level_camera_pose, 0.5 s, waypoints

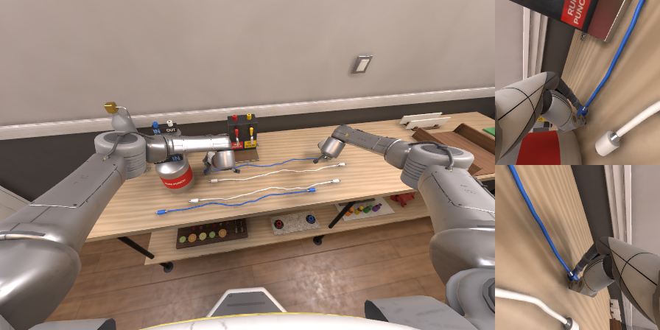R 452 647 674, 56 82 13, -16 -5 99, 5, tips 15 32 135, 18 60 135, 7 47 72, -10 44 64. L -210 647 566, -58 82 -5, 15 5 -99, 5, tips 15 -32 135, 19 -59 135, 7 -47 73, -11 -44 64. Base. Camera 663, 0 73 68, 100 0 0
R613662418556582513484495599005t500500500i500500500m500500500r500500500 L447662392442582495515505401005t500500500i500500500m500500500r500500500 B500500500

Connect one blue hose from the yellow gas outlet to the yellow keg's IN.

R608658418550586513485494599000t506543480i507464479m500501496r499502496 L448658392448585496516506401000t506457480i506535480m500499495r500498496
